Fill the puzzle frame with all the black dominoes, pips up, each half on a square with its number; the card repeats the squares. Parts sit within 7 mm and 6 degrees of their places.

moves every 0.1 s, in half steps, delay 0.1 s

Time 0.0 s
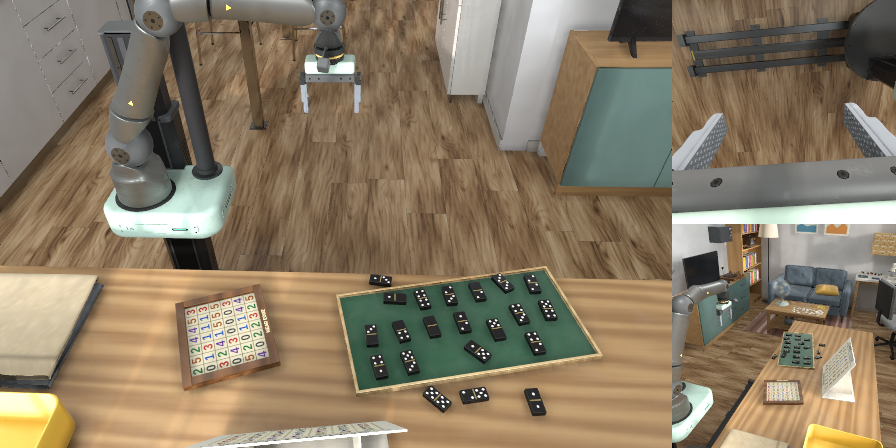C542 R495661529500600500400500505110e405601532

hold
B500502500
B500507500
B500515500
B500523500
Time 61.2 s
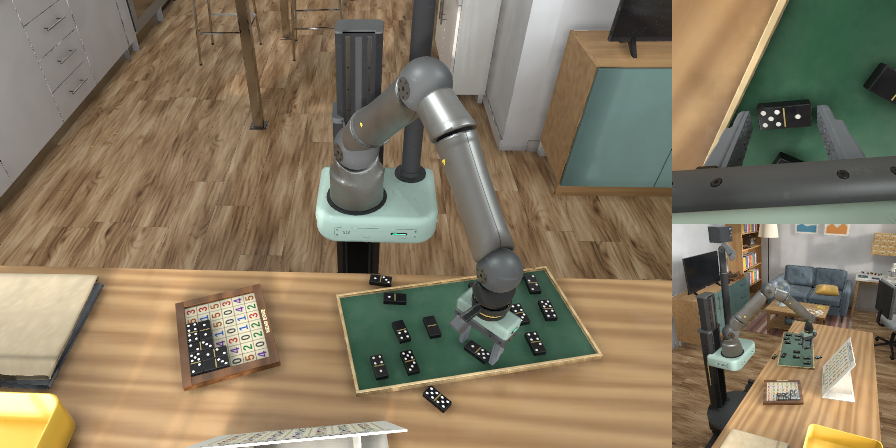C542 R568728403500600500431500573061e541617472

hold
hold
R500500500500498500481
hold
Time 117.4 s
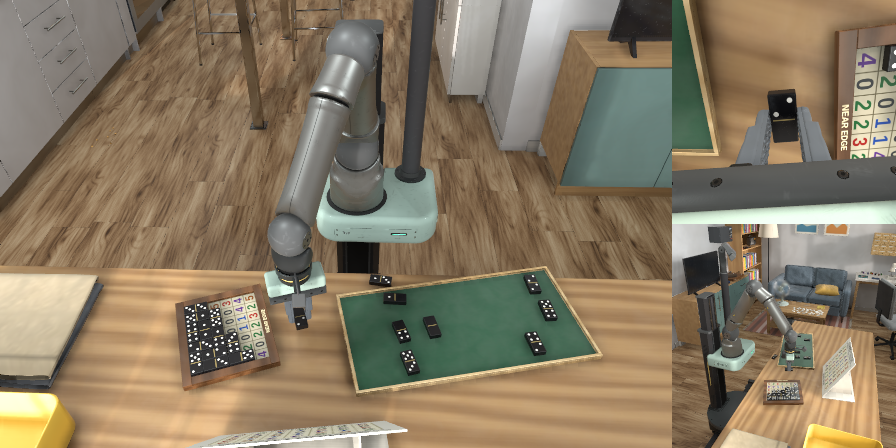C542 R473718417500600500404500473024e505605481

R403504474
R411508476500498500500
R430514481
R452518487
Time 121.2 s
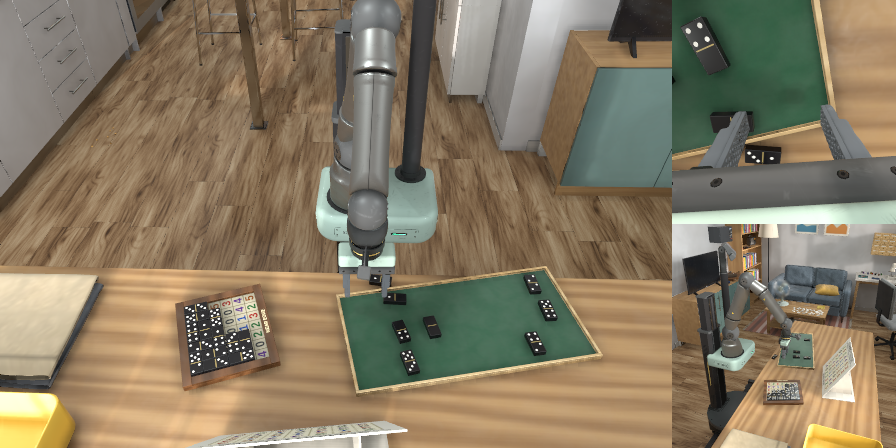C542 R518717434499600500400499504067e519596500

R569512526502508499500
R548516518
R524510509500502500500
R508502502
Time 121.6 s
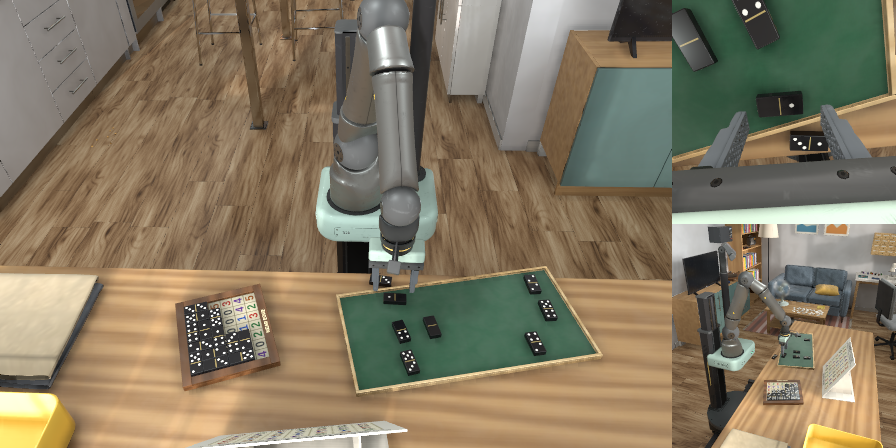C542 R529720438500600500400499508067e522596501

R500500500
hold
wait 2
R500520500
R500540500
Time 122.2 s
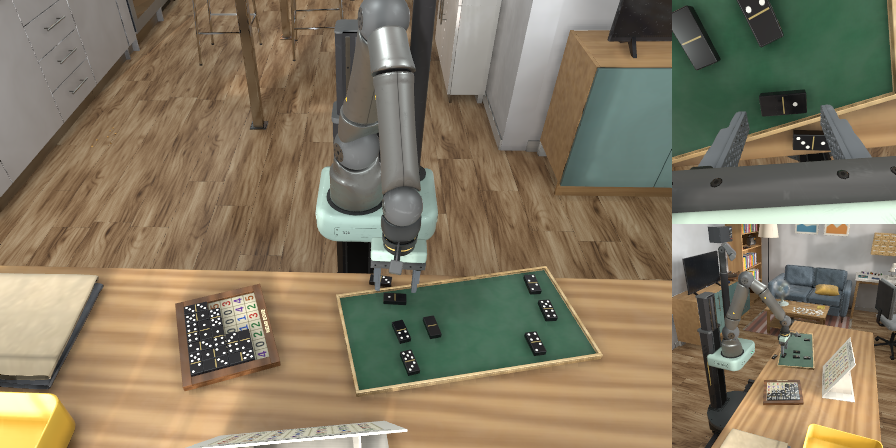C542 R529720438500600500400500508067e523597500

R500540500
R500528500
R500516500
hold
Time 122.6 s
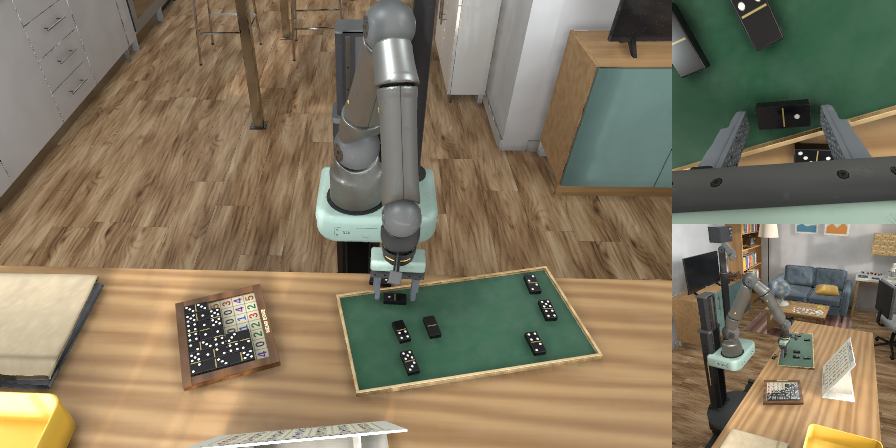C542 R529728438500600500400499508067e525599496

hold
hold
R500500500499500498475
hold
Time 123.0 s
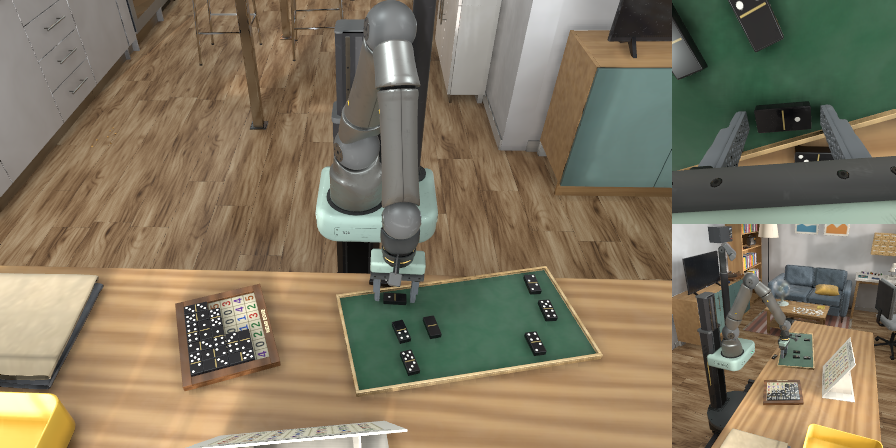C542 R529728438500600500400500508067e525599495

hold
hold
R500496500
R500482500
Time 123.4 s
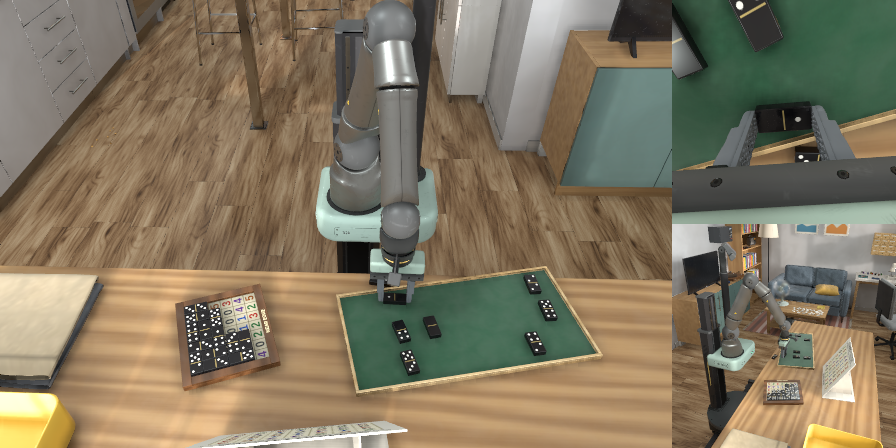C542 R529728439500600500400500508050e525599495

R495466499500502500500
R475460494500516500500
R452462487500534500500
R432476485501552502500
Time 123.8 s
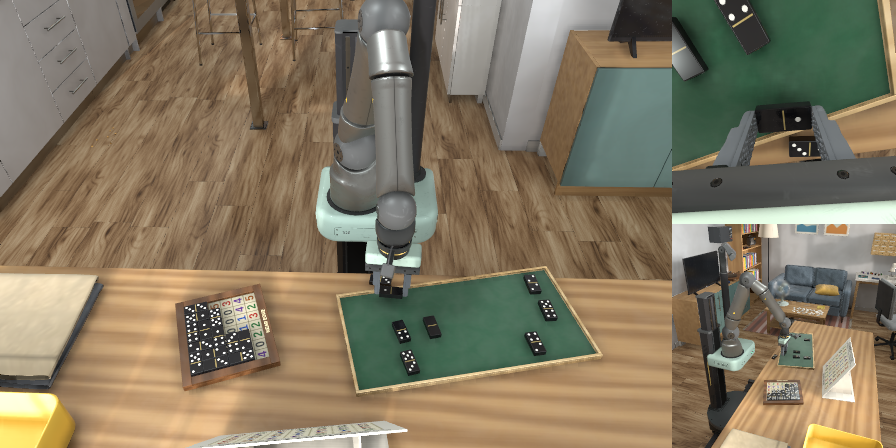C542 R525721437500600499401500517050e522597500

R420488483501568502500
R416496481500578500500
R415500479500582500500
R415502479500584500500
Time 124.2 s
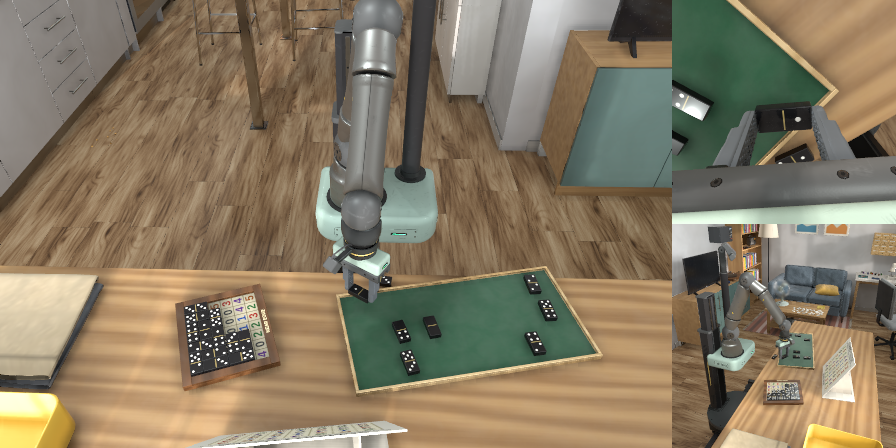C542 R505719433500600500430500571050e519597497

R418500480500584500500
R416500481500586500500
R416500481500586500500e504518460
R415500479500584500500
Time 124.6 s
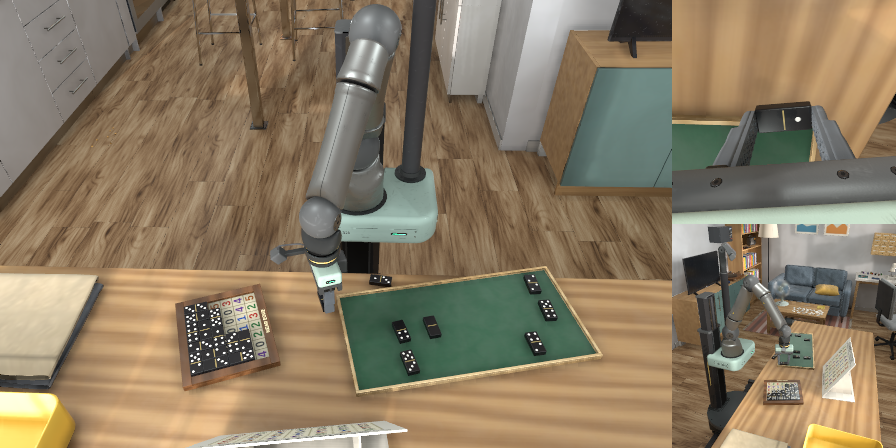C542 R486719429501600500489500599050e518601489

R418500480499584503500
R416500481499584503500
R416500481500584500500
R415502479500584500500
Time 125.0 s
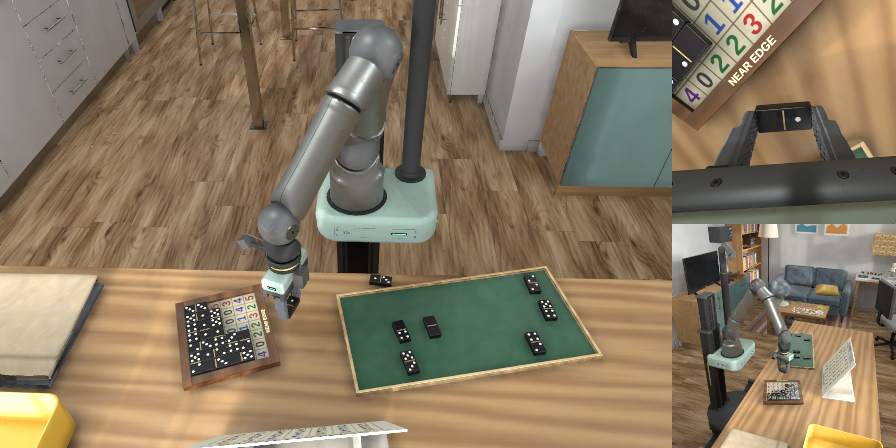C542 R468719424500600500552500585050e517607478

R418502480500582500500
R420504480498576501500
R424508483498566501500
R441512487500548500500
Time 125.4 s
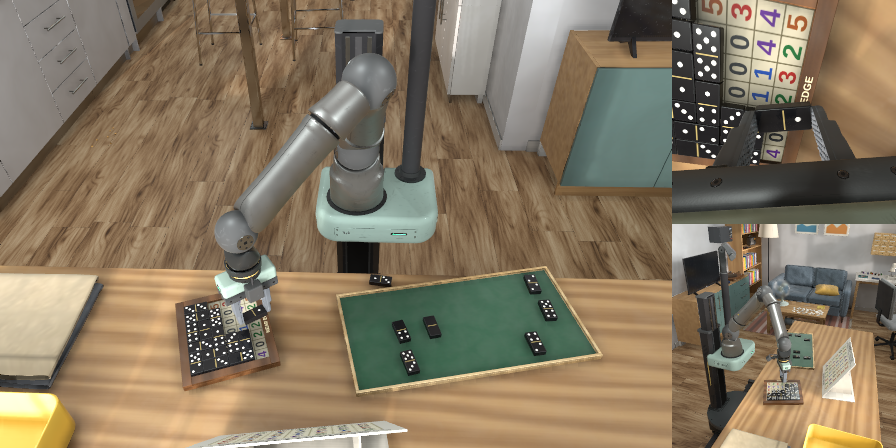C542 R450720420500600500590500543050e513615466

R458516492501530502500
R479512496501514502500
hold
hold
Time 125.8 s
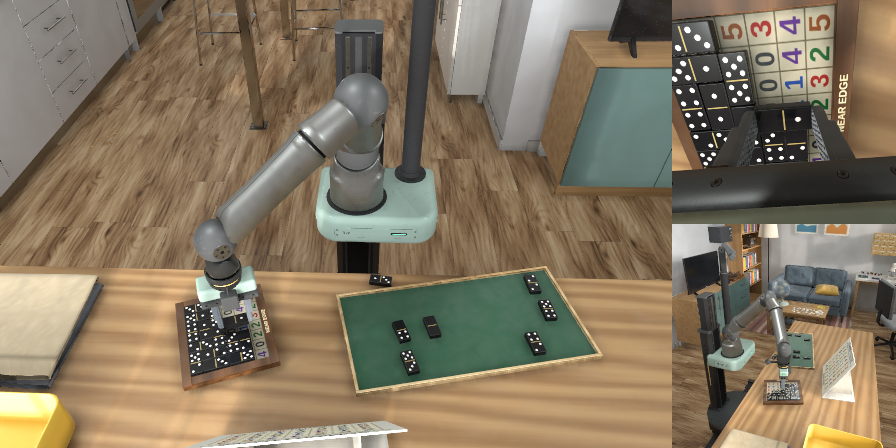C542 R444722419500600500596500529050e510619462

hold
R500510500
R499518498500502500500
R498516497
R497510495
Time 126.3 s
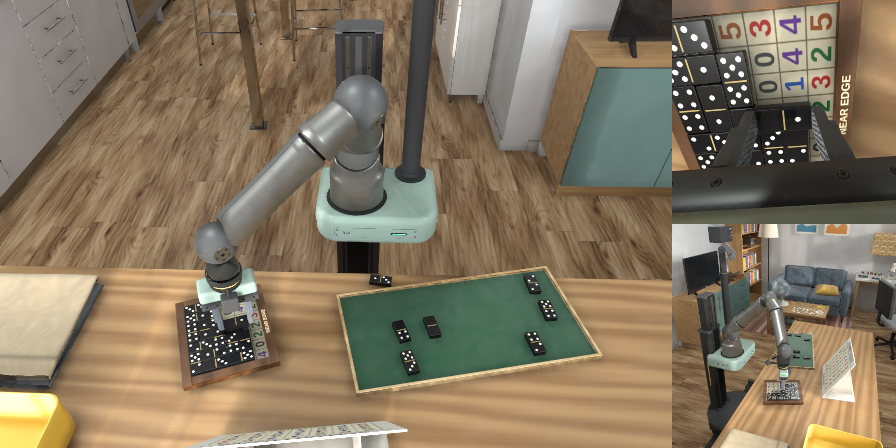C542 R444724419500600500596500529050e510621461

hold
hold
hold
R502500499500500500517
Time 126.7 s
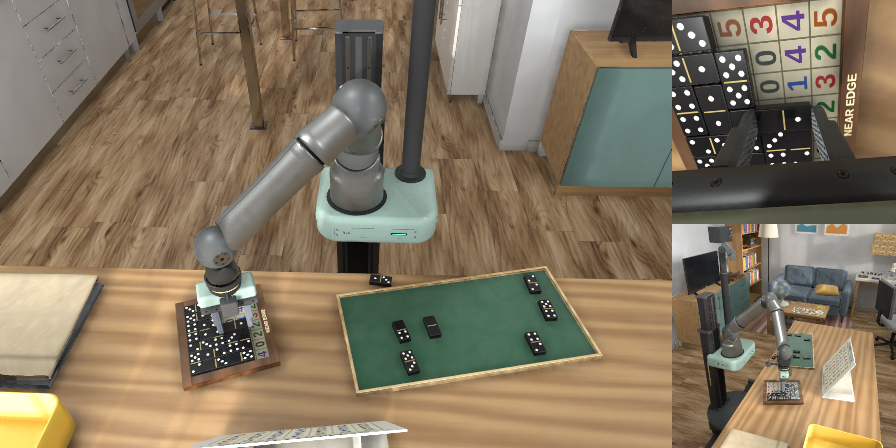C542 R444725418500600500596500529050e510621460

hold
R500500500
hold
R500490500
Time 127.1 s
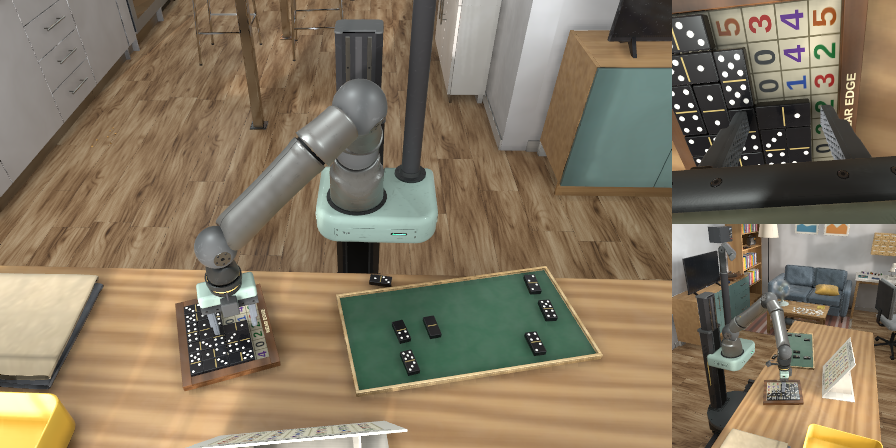C542 R444725418500600500596500529067e510621460

R502472499
R519462500500494500500
R549466501500486500500
R580476501500478500500
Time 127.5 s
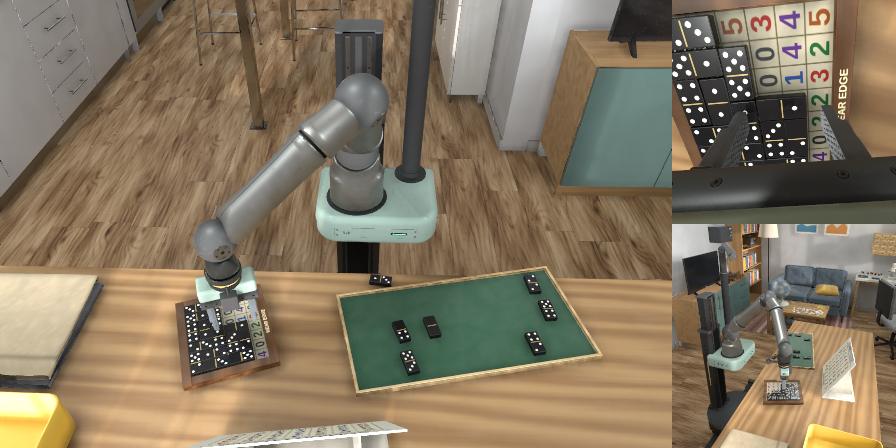C542 R445720418500600500595500530067e511618463

R594488502500468500500
R599494501500460500500
R602498502500458500500
R603500501500456500500
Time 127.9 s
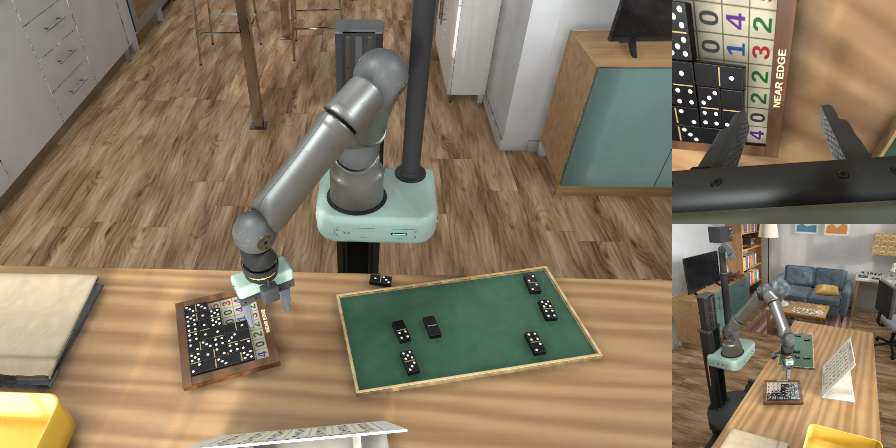C542 R468717418500600500584500555067e523610475

R602500502500454500500e534482538
R600500503502454499500
R602500502502454499500
R602500502500456500500
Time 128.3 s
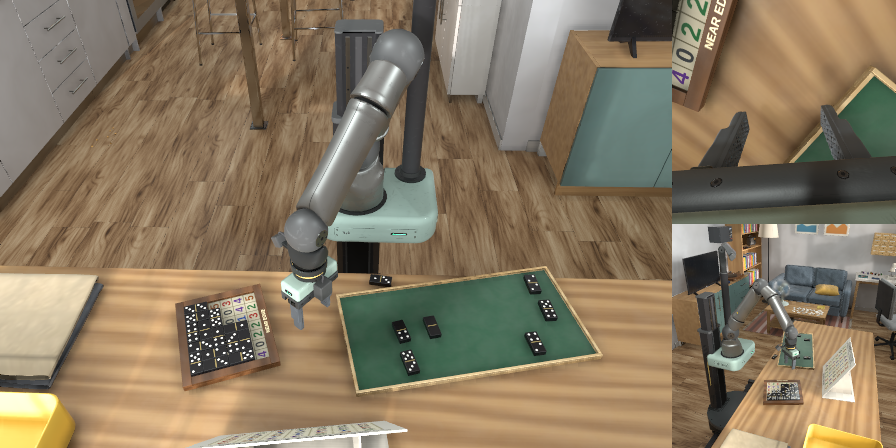C542 R491717418500600500559500581067e529606483

R600500500499456498500
R603500501501454497500
R602500502502454499500
R602500502500456500500
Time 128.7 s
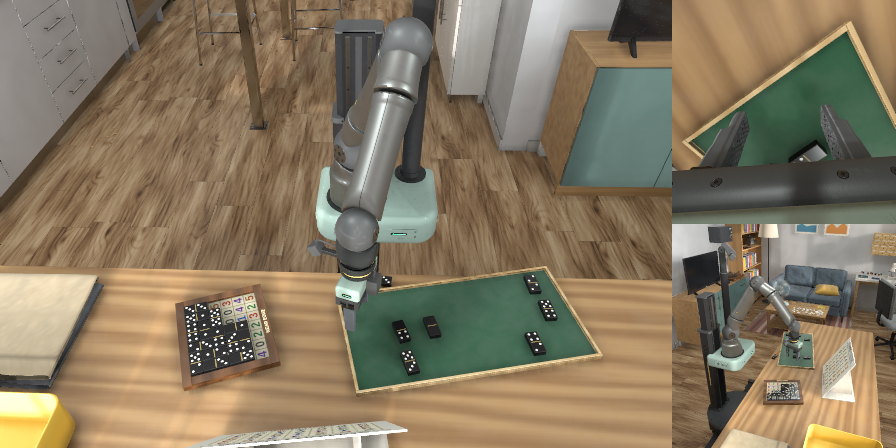C542 R510717419500600500532500595067e533604488

R600502500500456500500
R599502501500458500500
R596504501500462500500
R583508502499470498500
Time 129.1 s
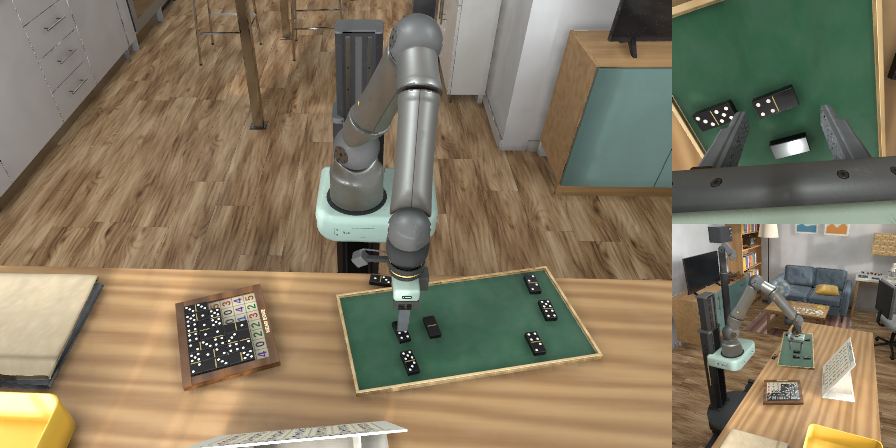C542 R536717419499600500495500600067e539604491

R561516501500480500500
R538514501500488500500
R516508500
hold
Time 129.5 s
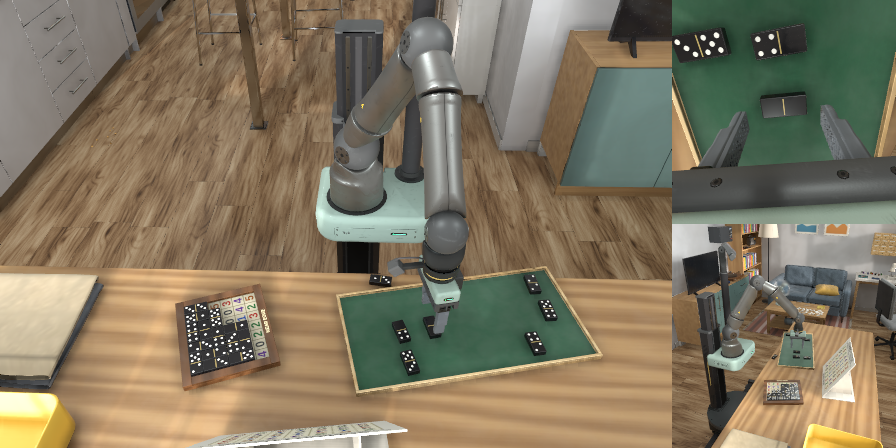C542 R548720419499600500481500598067e543606491

hold
hold
hold
R497500499
hold
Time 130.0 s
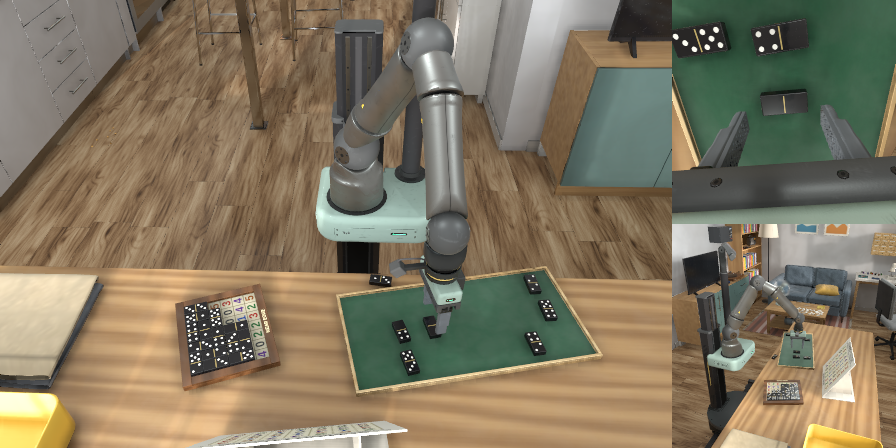C542 R547720419500600500481500598067e542606490

hold
hold
R498520501
R498538501
R500540500
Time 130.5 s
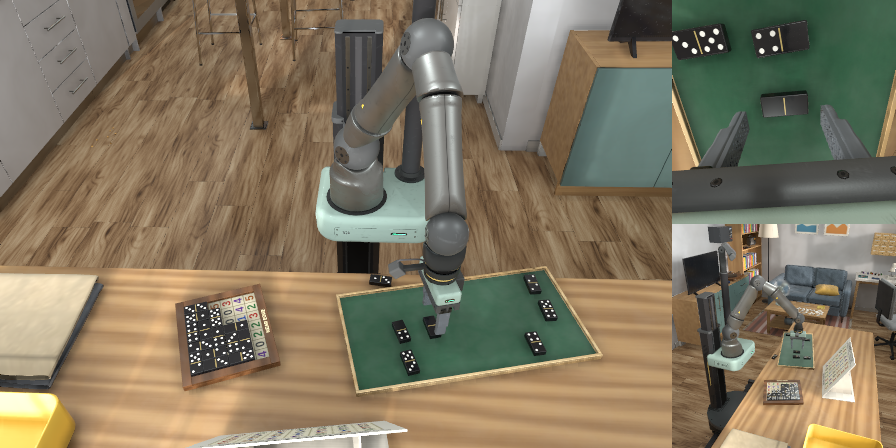C542 R547723419500600500481500598067e543607488

R500530500
R500516500
hold
R500500500
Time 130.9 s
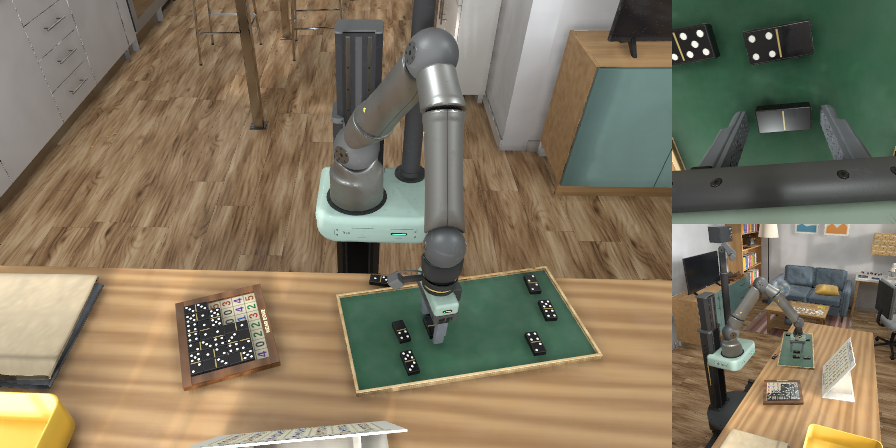C542 R547728419500600500481500598067e545609486

hold
R500500500500500500475
hold
hold
hold
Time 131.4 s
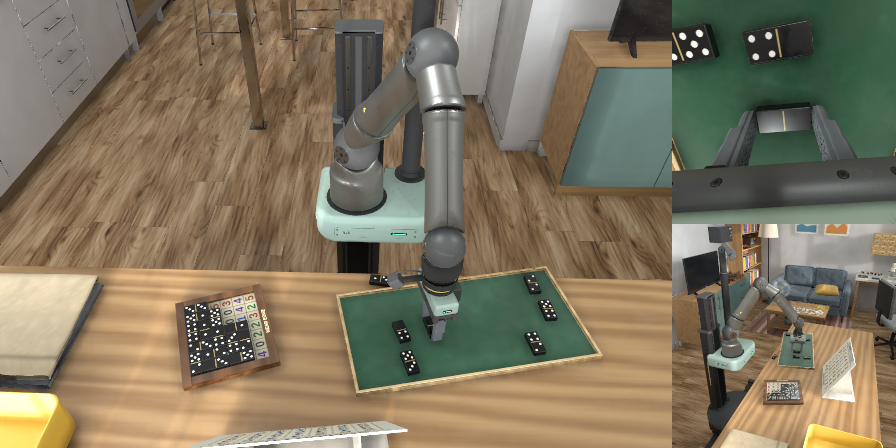C542 R547728419500600500481500598050e545609486

R500496500
R500480500
R493464500
R464458503
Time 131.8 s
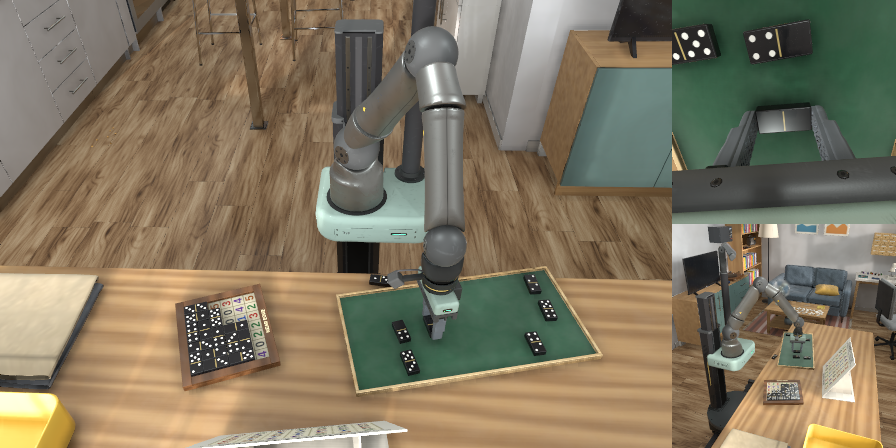C542 R547726419500600500481500598050e544608487

R435460504500498500500
R410474505e461482509
R397490508502498499500e465488500
R393498508500496500500e462492495
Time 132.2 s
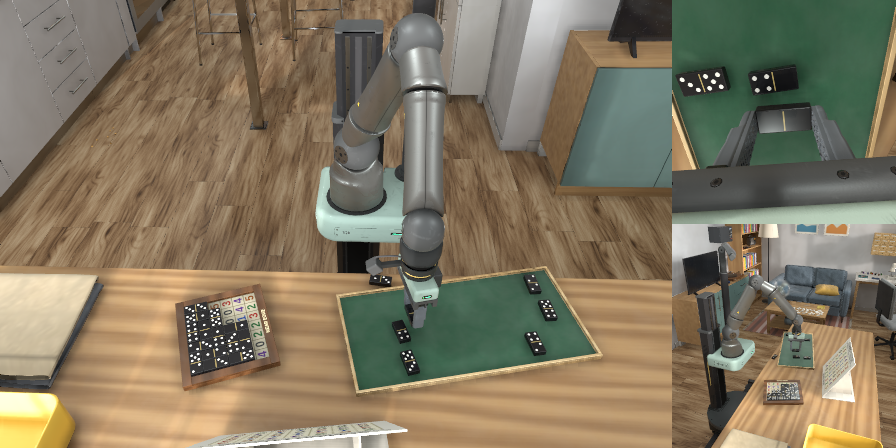C542 R534718420500600500480500598050e537604491

R392500507500496500500
R392500507
R392500507501498502500
R393500508501496502500
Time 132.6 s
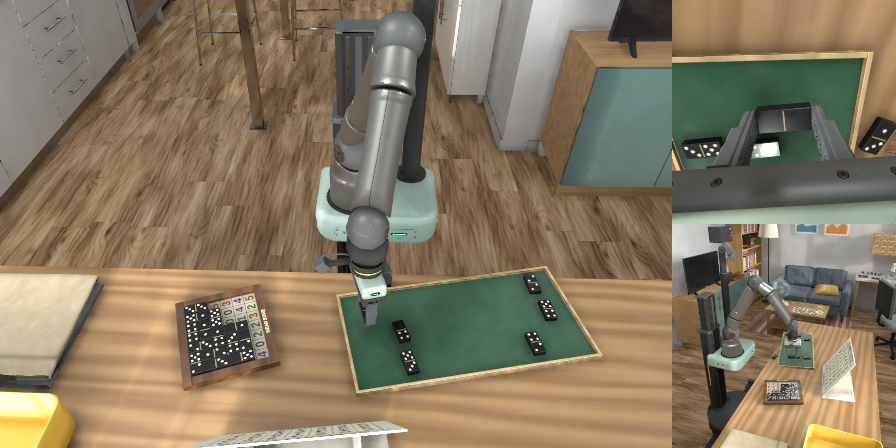C542 R510718422501600500478500598050e528602489

R393500508500496500500
R392500507
R392500507498498501500
R395500507499496503500
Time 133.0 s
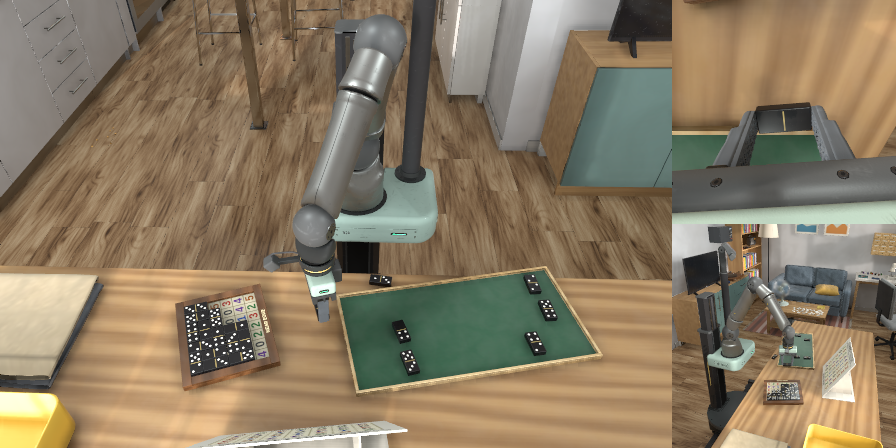C542 R483718424501600500475500597050e516603484

R393500508501496502500
R392500507
R395502507500498500500
R397504508500496500500
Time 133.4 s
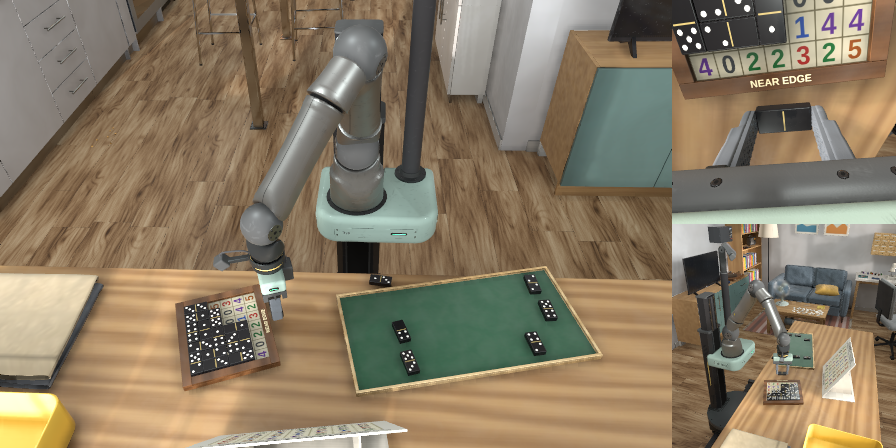C542 R459718426500600500473500596050e506606478

R404508507
R424514506
R448518503498498501500
R475512501
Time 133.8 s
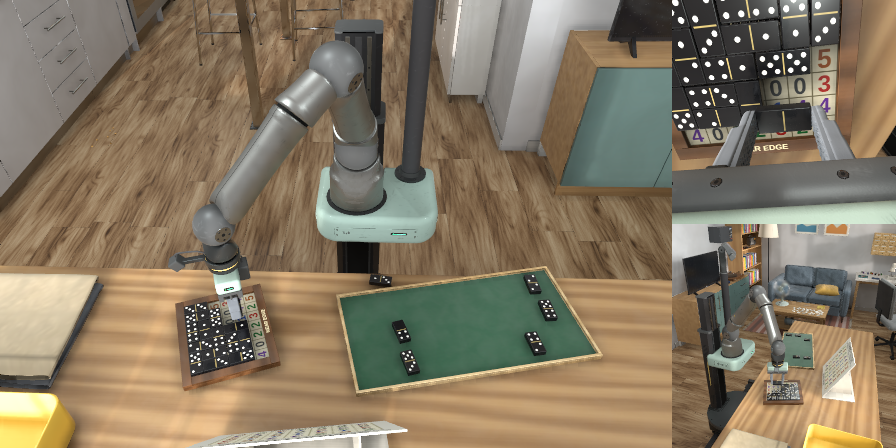C542 R441720427501600501471500596050e499610474

hold
hold
hold
hold
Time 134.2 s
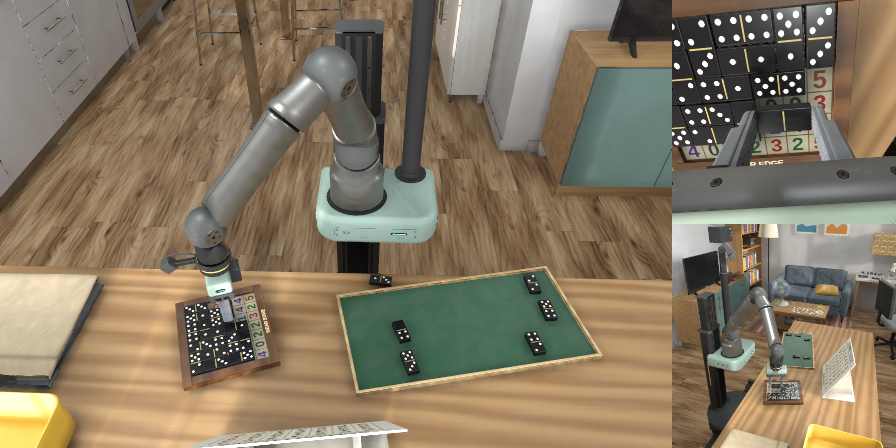C542 R438722427500600500471500596050e496611473

R499508498
R499518498
R498518497
R498512497
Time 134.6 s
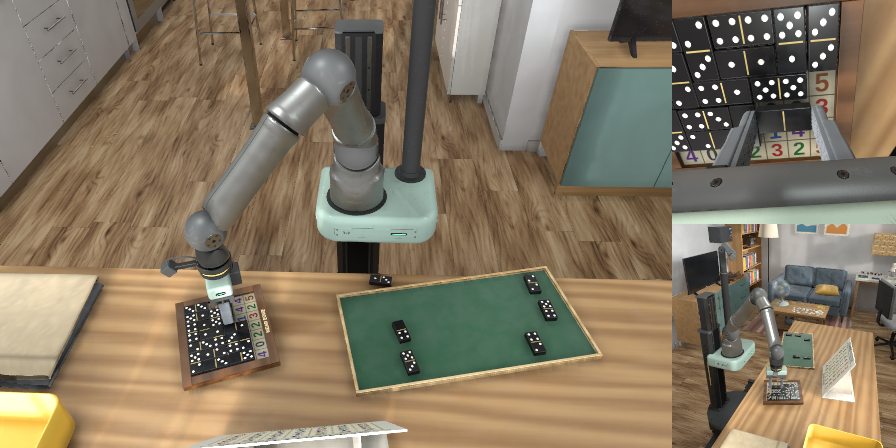C542 R438724427500600500471500596050e496612472

hold
hold
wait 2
R500500500500500500510
R500500500500500500509
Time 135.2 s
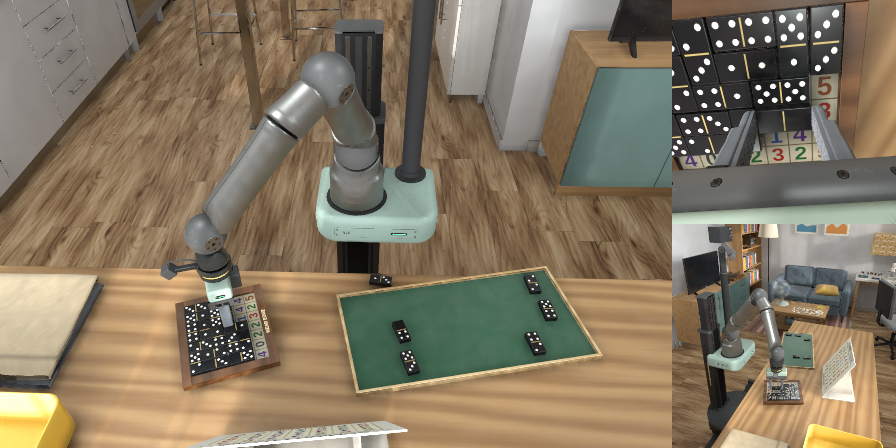C542 R438725427500600500471500596050e495613471

hold
hold
R502498499
R502480499
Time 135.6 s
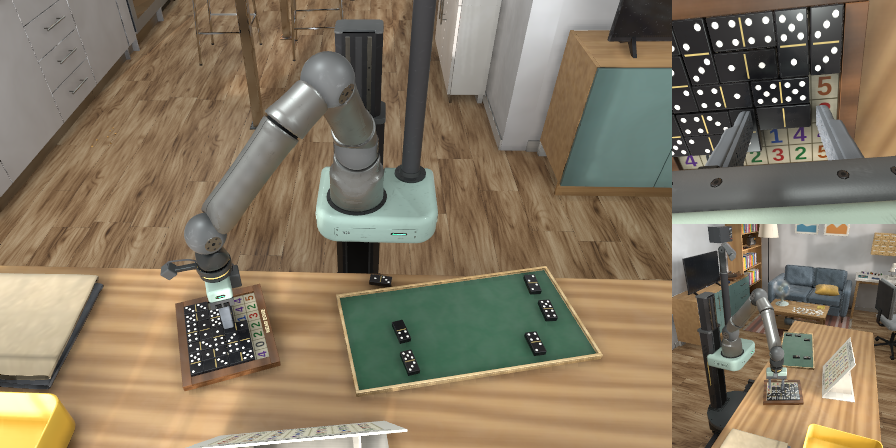C542 R438725427500600500471500596059e496613471

R510464497500498500500
R538462489500490500500e531482516
R569470479500480500500
R591484473500468500500
